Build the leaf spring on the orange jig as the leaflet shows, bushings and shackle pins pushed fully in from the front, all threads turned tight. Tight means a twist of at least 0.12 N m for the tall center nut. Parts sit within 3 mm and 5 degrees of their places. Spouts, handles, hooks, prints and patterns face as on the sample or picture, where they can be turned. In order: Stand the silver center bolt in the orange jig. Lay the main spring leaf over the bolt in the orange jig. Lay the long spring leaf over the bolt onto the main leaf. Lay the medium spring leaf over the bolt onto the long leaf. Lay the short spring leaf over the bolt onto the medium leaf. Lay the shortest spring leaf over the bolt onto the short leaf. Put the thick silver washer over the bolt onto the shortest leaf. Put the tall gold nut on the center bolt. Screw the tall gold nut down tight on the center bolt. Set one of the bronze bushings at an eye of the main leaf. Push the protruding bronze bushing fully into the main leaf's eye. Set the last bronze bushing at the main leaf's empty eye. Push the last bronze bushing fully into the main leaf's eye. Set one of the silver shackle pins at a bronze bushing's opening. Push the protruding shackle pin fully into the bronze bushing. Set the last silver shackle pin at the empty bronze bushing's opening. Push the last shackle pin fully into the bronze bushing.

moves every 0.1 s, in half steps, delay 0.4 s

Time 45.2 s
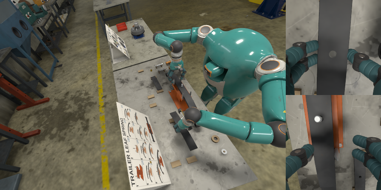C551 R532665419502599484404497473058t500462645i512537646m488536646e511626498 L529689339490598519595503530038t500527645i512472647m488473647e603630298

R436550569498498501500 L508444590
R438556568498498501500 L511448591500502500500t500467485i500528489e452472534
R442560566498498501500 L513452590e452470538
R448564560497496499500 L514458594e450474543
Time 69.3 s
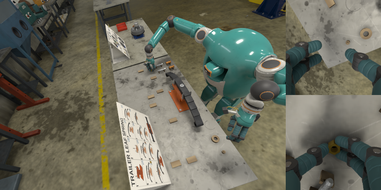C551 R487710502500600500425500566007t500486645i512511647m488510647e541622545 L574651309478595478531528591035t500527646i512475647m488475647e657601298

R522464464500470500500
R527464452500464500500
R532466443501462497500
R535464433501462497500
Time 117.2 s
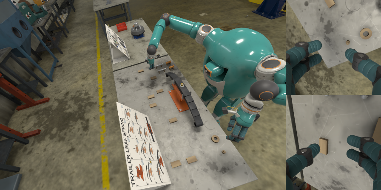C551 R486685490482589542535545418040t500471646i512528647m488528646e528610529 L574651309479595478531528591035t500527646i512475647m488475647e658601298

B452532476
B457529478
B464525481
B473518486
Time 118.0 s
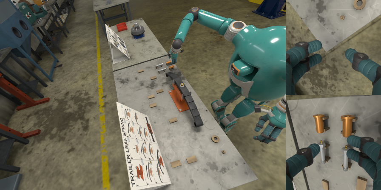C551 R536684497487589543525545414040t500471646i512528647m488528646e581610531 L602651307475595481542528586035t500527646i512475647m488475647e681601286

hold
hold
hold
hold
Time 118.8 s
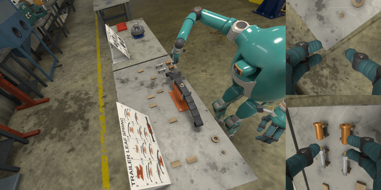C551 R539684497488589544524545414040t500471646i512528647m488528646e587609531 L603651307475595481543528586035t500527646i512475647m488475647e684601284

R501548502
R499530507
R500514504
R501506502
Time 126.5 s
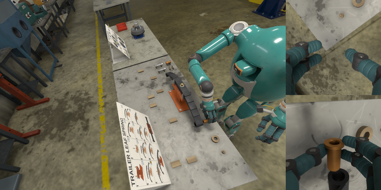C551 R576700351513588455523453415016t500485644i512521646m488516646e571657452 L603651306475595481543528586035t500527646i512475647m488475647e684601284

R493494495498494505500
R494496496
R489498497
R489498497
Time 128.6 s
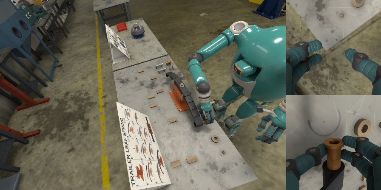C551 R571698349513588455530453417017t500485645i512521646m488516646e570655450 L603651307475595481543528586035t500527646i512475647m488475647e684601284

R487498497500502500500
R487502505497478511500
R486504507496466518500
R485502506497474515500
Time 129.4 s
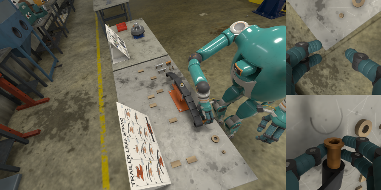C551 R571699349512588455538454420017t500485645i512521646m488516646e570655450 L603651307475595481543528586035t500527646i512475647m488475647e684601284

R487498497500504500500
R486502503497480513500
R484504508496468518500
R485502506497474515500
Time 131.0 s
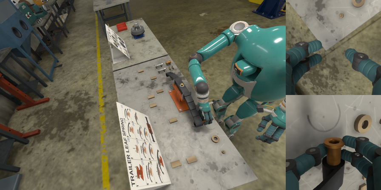C551 R569698348512588455529453417017t500485645i512521646m488516646e571655449 L603651307475595481543528586035t500527646i512475647m488475647e684601284

Rt500499500i500501500m500501500
R492500502t500498500i500502500m500502500
R495498503t500500499i500499500m500500499
R498492505t500499500i500500499m500500499
R502486508501498502500t500491500i500507500m500508500
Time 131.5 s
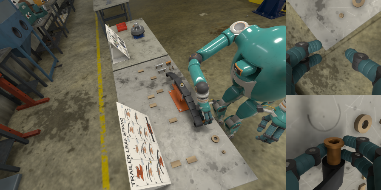C551 R569698348512588454530453417019t500484645i512522647m488517646e571655449 L603651307475595481543528586035t500527646i512475647m488475647e684601284

R507484510502494504500t500481500i500518499m500519500
R511482508505488506500t500475500i500524499m500525500
R513482504508480512500t500479500i500518500m500521500
R515484499510474515500i500508500m500512500
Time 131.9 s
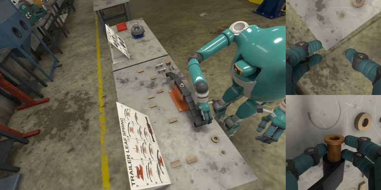C551 R568697349511588454530453417023t500482645i512524647m488519646e570654450 L603651306476595481543528586035t500527646i512475647m488475647e684601284

R516486496511470517500
R515484494511470517500
R515484494511470517500
R514484493511470517500
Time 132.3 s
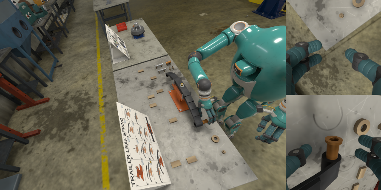C551 R571693351510591459542459419071t500456645i512546646m488543647e569651449 L603651307476595481543528586035t500527646i512475647m488475647e684601284

R514484493512470519500
R512484492512470519500
R509486491511470517500
R505488493511470517500
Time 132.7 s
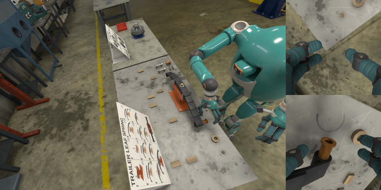C551 R574690350506595468564472428076t500453645i512547646m488546647e570645444 L603651306476595481543528586035t500527646i512475647m488475647e684601284

R501490493511470517500
R499492494512470519500
R497492495512472519500
R495496496511472517500
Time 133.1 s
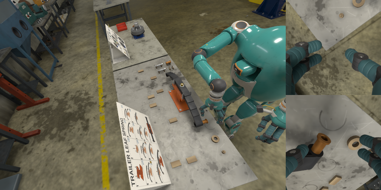C551 R576688348499597477581487443076t500453645i512547646m488546647e571639437 L603651306476595481543528586035t500527646i512475647m488475647e684601284

R492498497511470517500
R488502499511470517500
R487506497510470520500
R487510500510470520500
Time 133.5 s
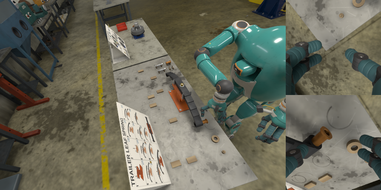C551 R575686347490598484593503462076t500453645i512547646m488546647e573634432 L603651306476595481543528586035t500527646i512475647m488475647e684601284

R487512500511470517500
R485514501511470517500
R483514502511470517500
R483516502511472517500
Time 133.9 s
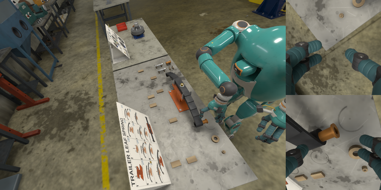C551 R573687347480597488597518485076t500453645i512547646m488546647e575631429 L603651307476595481543528586035t500527646i512475647m488475647e684601284

R485514501510474515500
R484512499507478514500
R486508498505486509500
R487504497503492505500
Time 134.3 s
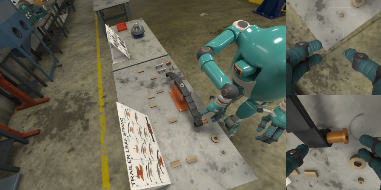C551 R569690347470595490595531509076t500453645i512547646m488546647e576630428 L603651306476595481543528586035t500527646i512475647m488475647e684601284

hold
hold
R500500500
hold
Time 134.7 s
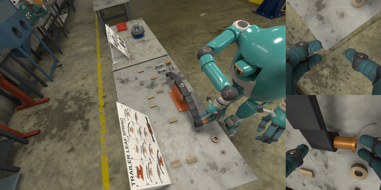C551 R566692347464593490590538523076t500453645i512547646m488546647e576629427 L603651306475595481543528586035t500527646i512475647m488475647e684601284

hold
R500506500
R499508498501500497500
R492506497
R482500496
R478500496
R473500496
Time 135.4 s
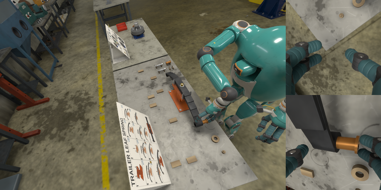C551 R565693347463592490589538524076t500453645i512547646m488546647e576630427 L603651306475595481543528586035t500527646i512475647m488475647e684601284

R468500494i500495501m500495501
R463500494i500491501m500491501
R463502494i500487501m500487501
R461502495i500482501m500482501
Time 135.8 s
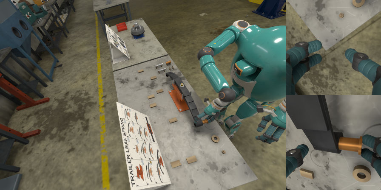C551 R563693346465593490590537524080t500453645i512550646m488550646e577630426 L603651307475595481543528586035t500527646i512475647m488475647e684601284

R460502496i500478501m500478501
R457502495i500475501m500475501
R457502495i500472501m500473501
R460500496i500471501m500472501
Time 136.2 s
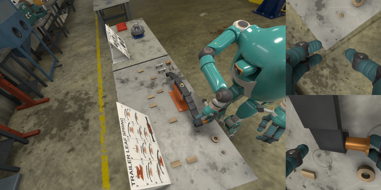C551 R561693345467594490590535525089t500453645i512559645m488559645e578630425 L603651307475595481543529586035t500527646i512475647m488475647e684601284

R461500498i500471500m500471500
R462500497i500471499m500472499
R464500496i500472499m500473499
R465498498i500473499
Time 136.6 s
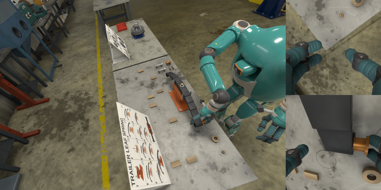C551 R557693344467594491591534525086t500453645i512557645m488556645e579631424 L603651307475595481543529586035t500527646i512475647m488475647e684601284

Ri500472499m500473498
Ri500471498m500472498
Ri500470498m500471498
Ri500469498m500470498
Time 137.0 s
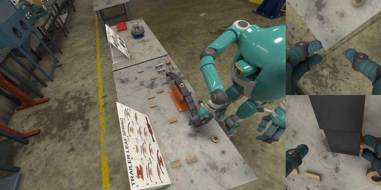C551 R555694343467594491591534525080t500453645i512551646m488550646e579631423 L603651307475595481543529586035t500527646i512475647m488475647e684601284

R466498499i500468497m500470497
Ri500467497m500469497
Ri500467497m500468497
Ri500466496
Ri500466496m500468496
Ri500465496m500467496
R466498499
R473498500i500464495m500467495
R484498504m500467495
R494496505
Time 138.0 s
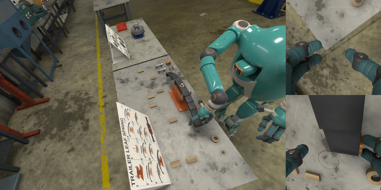C551 R555694343468594491591534526079t500453645i512549646m488549646e579631423 L603651307475595481543529586035t500527646i512475647m488475647e684601284

R501494506
R501494506i500475495m500477496
R504492507i500480496m500483497
R506490508i500485496m500488497
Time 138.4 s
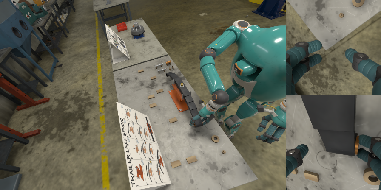C551 R557694344467594491590534525071t500453645i512541647m488541646e579631424 L603651307475595481543528586035t500527646i512475647m488475647e684601284

R514480513i500491498m500494499
R526464525501502502500i500499499m500501500
R536448540500508500500t500507500i500499501m500499501
R535436559501522502500t500512500i500505502m500503502
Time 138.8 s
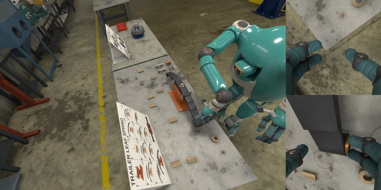C551 R560694345465593490590536524058t500453645i512528646m488528645e577631426 L603651306475595481543528586035t500527646i512475647m488475647e684601284

R529436573501532502500t500512500i500505502m500504501
R521444586501536502500t500512500i500505502m500504501
R513454595503538501500t500505499i500498500m500497499
R505464601503536501500t500501500i500501501m500500501e477458561
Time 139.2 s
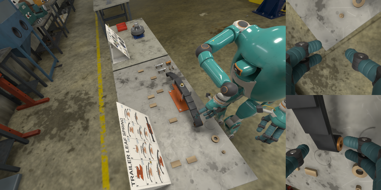C551 R566685352463593492590538520050t500456645i512522644m488525645e574626430 L603651306476595481543528586035t500527646i512475647m488475647e684601284

R500474606502534499500t500504500i500498500m500498500e479444569
R495482608503534501500t500513497i500493498m500493498e483442576
R490490611503532501500t500500501i500501500m500501500e485464580
R485494611503530501500t500499501i500504501m500503501e486482586
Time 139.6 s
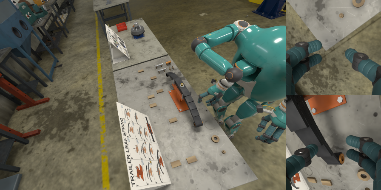C551 R570674371461592502592539497041t500468645i512526646m488526646e569619440 L603651306476595481543528586035t500527646i512475647m488475647e684601284

R483502612502528499500
R482506610502526499500
R480510609503526501500i500501500
R477512608503526501500
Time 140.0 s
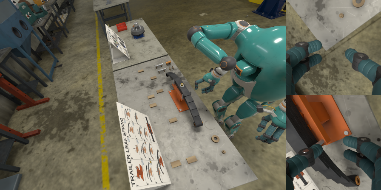C551 R568670395461591512588540476034t500473645i512524646m488524645e565609456 L603651306475595481543528586035t500527646i512475647m488475647e684601284

R476514607501524502500
R474516608501524502500e518500596
R473518609503524501500
R472518607503524501500
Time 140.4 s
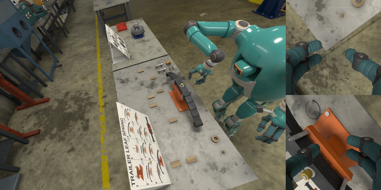C551 R563672419464591520582541460039t500471646i512528647m488527647e563609476 L603651306475595481543528586035t500527646i512475647m488475647e684601284

R473520604501522502500
R471520605501522502500
R471522605501524502500
R469522606501526502500e547498570
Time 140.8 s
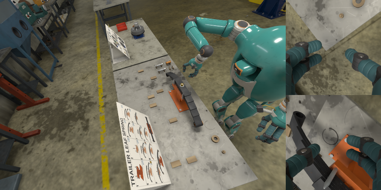C551 R558676442467591527573542446039t500471646i512528647m488527647e566610497 L603651307475595481543528586035t500527646i512475647m488475647e684600284

R469522606503526501500e548496567
R468522604501524502500
R470526603501526502500
R468520604501528502500
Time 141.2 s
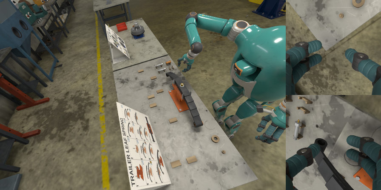C551 R551680464472590532562543434039t500471646i512528647m488527647e575612516 L603651307475595481543528586035t500527646i512475647m488475647e684600284

R468524604503530501500
R468526604503534501500
R470530599502532504500
R473534588502524504500
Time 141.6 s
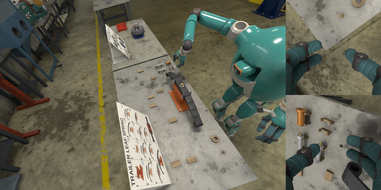C551 R544685486478590538547544424039t500471646i512528647m488527647e585612530 L603651307475595481543528586035t500527646i512475647m488475647e684601284

R478534572501516502500
R487530545
R495522521
R498510505
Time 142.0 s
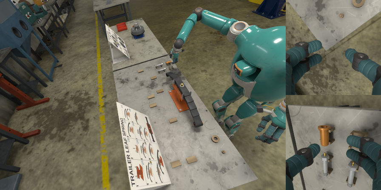C551 R537691508486589543528545415039t500471646i512528647m488527647e591613536 L603651306475595481543528586035t500527646i512475647m488475647e684601284

hold
hold
hold
R500500500
